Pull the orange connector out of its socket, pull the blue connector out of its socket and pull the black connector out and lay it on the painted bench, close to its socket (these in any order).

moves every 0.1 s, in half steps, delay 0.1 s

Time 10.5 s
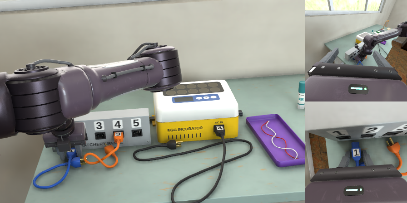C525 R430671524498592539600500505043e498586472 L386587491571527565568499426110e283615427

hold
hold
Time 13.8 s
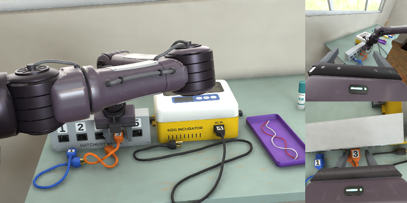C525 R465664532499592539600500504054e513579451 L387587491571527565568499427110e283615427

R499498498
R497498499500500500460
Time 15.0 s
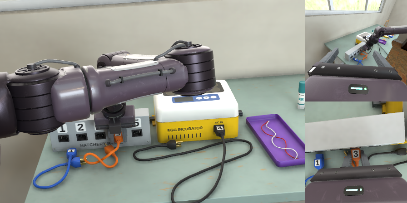C525 R465664532499592540600500504026e513579451 L386587492571527565568499427110e283616427

R499496470
R499496466
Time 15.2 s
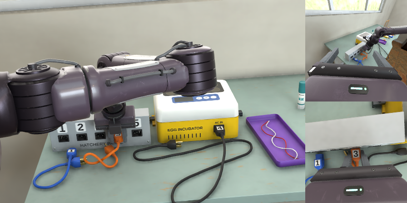C525 R465664532499591541600500504026e514579449 L386587492571527565568499427110e283615427

R498496462
R500496461
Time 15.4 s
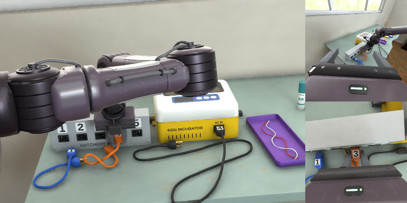C525 R465664530499591540600500504026e515579448 L386587492571527565568499427110e283615427

R500498468
R500498484
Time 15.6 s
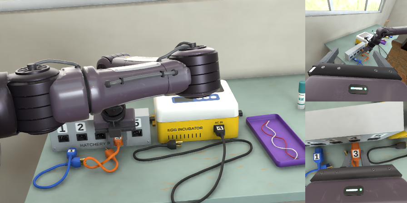C525 R465663525499592540600500504026e515579446 L387587490571527565568499426110e283615427

hold
hold
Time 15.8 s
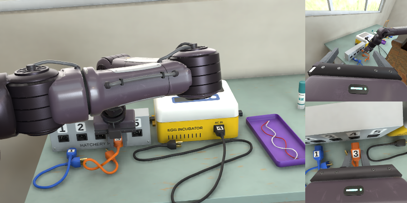C525 R465663524499592539600500504026e516579445 L387587491571527565568499426110e283615427

hold
hold
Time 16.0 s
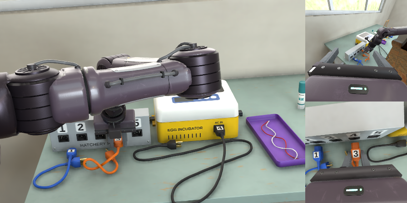C525 R465664525499592539600500504026e516579446 L387587492571527565568499426110e283616427

hold
hold
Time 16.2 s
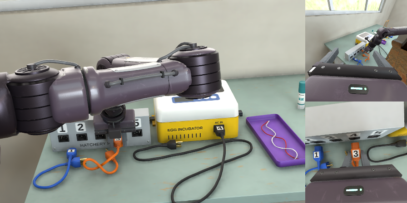C525 R465664525499592539600500504026e516579446 L387587491571527565568499426110e283616427

R508504498
R516510500
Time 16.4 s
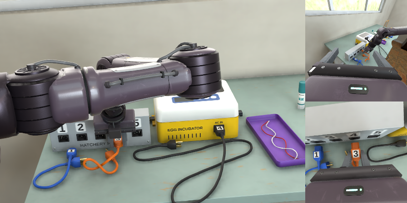C525 R465664525499592539600500504026e516579446 L387587491571527565568499427110e283616427

R515518498
R510524497
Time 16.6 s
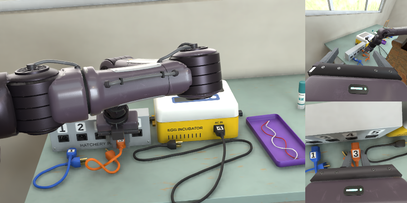C525 R468666525499592539600500504026e516579445 L387587491571527565568499427110e283616427

R503526498
R499522498
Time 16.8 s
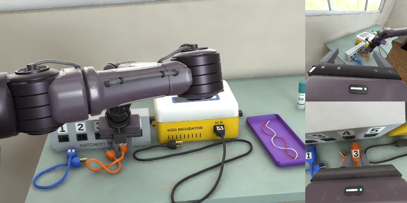C525 R468669525499592539600500504026e516579445 L387587491571527565568499426110e283616427

R499514498
R499506498502500499518
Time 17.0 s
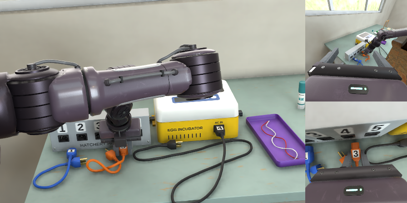C525 R468671525499592539600500504026e516579446 L386587491571527565568499426110e283616427

R499502498
R500502500500500500500
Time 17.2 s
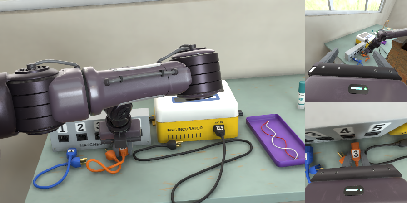C525 R468671525499592540600499504026e516579446 L386587491571527565568499426110e283616427

hold
hold
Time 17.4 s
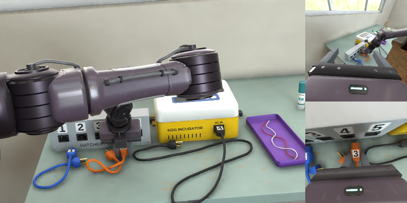C525 R468671525499592540600500504027e516579446 L386587491571527565568499426110e283616427

hold
hold
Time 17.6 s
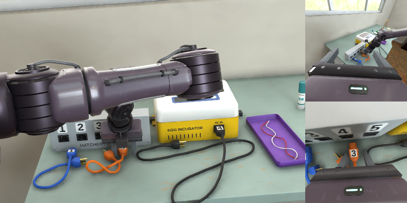C525 R469671525499592540600500504043e516579445 L387587491571527565568499426110e283616427

hold
hold
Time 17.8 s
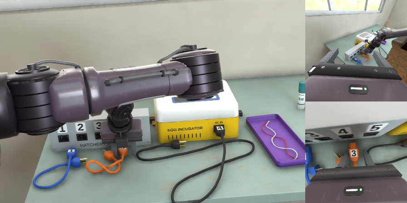C525 R469671525499592539600499504043e516579445 L387587491571527565568499426110e283616427

hold
R494490494
R493474488
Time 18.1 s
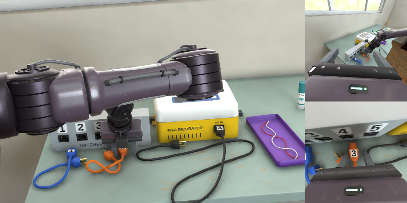C525 R469671525499592539600500504044e516579445 L387587491571527565568499426110e283616427

R498448485
R502430483500500500510
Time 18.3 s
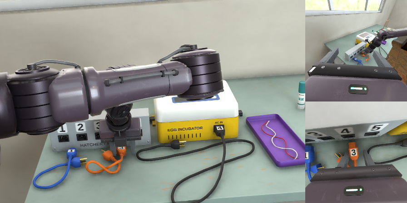C525 R468669524499592539600500504044e516579444 L386587492571527565568499427110e283616427

R510416489
R521414497
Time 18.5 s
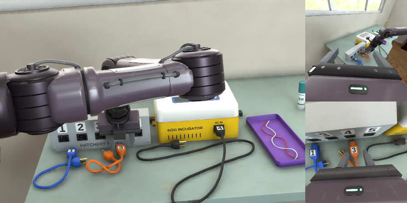C525 R469659522499592540600500504044e518577440 L386587491571527565568499427110e283616427

R553440499502500499500
R581470499503500501500
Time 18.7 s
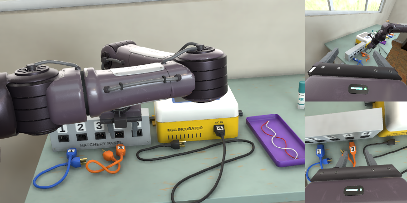C525 R472650523499592540600500504054e519577435 L386587491571527565568499427110e283616427

R598486500e510500446
R604492499503500501500e507502452
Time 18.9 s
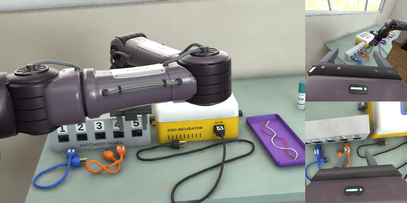C525 R479649523499591541600500504054e519576432 L386587491571527565568499426110e283616427

R602496500e505500462
R602496500503500498500e503500470
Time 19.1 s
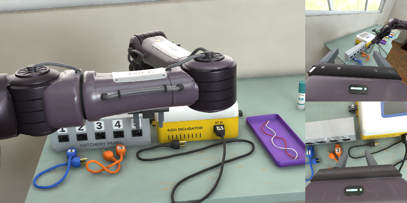C525 R491648523498591541600500504054e520576426 L387587491571527565568499426110e283616427

R602496500e501500478
R602496500503500501500e501500486
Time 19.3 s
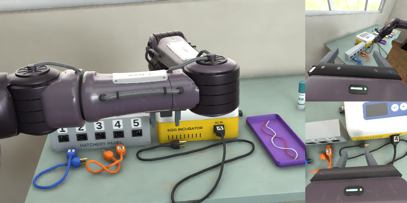C525 R506648524499591542600500504054e520576421 L387587491571527565568499426110e283616427

R602496500503500501500e501500495
R601494498503500498500
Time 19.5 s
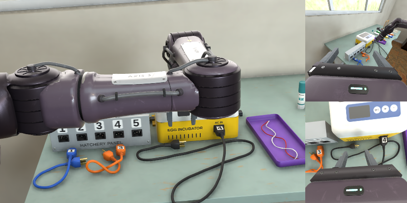C525 R517648524498590543600501504054e520576420 L386587491571527565568499427110e283616427

R591494500503500498500
R576496499
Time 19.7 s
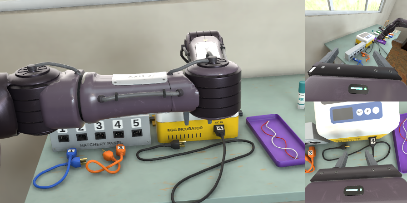C525 R528647524498590544600500504054e520576420 L387587491571527565568499426110e283616427

R555496498502500499500
R534496499
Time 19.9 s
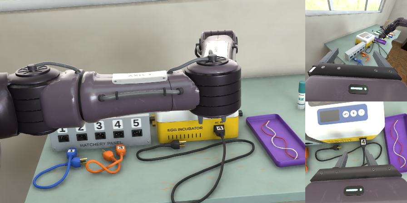C525 R535647524498590544600500504054e520576421 L387587491571527565568499427110e283616427

R518496499
hold
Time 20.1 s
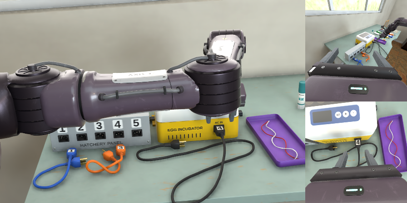C525 R539647525498589545600500505054e520575422 L387587491571527565568499427110e283616427

hold
hold
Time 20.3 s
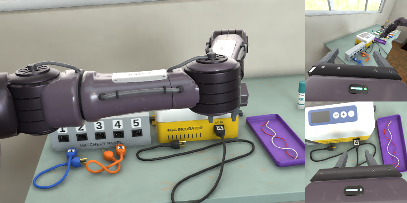C525 R540647525498589545600500505054e520575422 L387587491571527565568499427110e283616427

hold
R498508504
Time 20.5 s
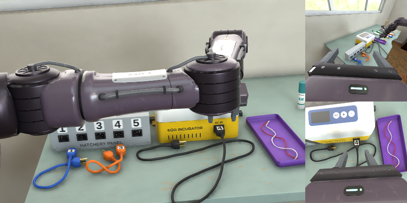C525 R540647525498589545600500504054e520575422 L387587491571527565568499427110e283616427

R500518512
R501532521
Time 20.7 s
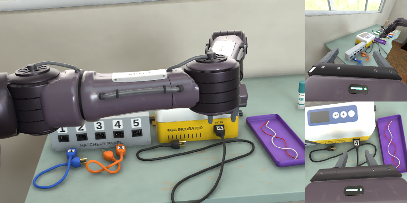C525 R539648526498589545600500505054e520575423 L387587491571527565568499427110e283616427

R502540527
R500540528
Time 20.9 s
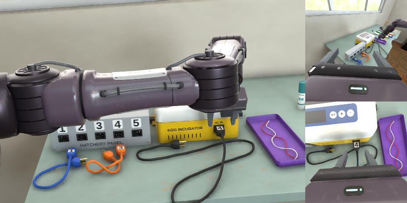C525 R540654529498589545600500505054e520576428 L387587491571527565568499427110e283616427

R500538523
R499532517
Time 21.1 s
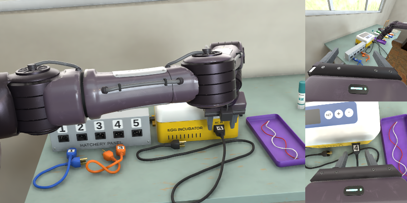C525 R540657532498589545600500505054e520576430 L387587492571527565568499427110e283616427

R499528514
R499524510500498500500
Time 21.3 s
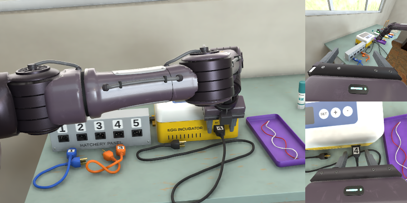C525 R540661534498589545600500504054e519577433 L387587491571527565568499427110e283616427

R499518510501498502460
R499510505502500499460
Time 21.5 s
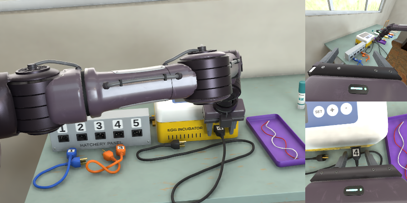C525 R540664535498589545600500505054e519577436 L387587491571527565568499427110e283616427

R497504499502500499460
hold
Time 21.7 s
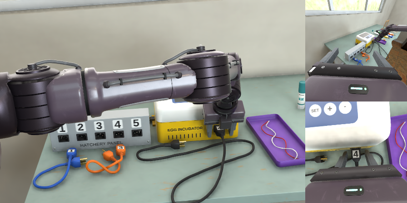C525 R540665536498589545600500505054e518577437 L387587492571527565568499427110e283616427

hold
R499496498500500500460
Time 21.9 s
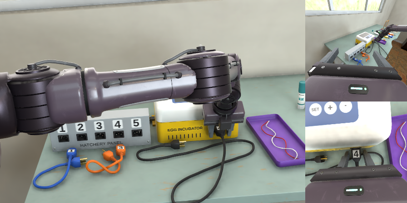C525 R540665536498589545600500505036e518577437 L387587491571527565568499426110e283616427

R499496498500500500471
hold
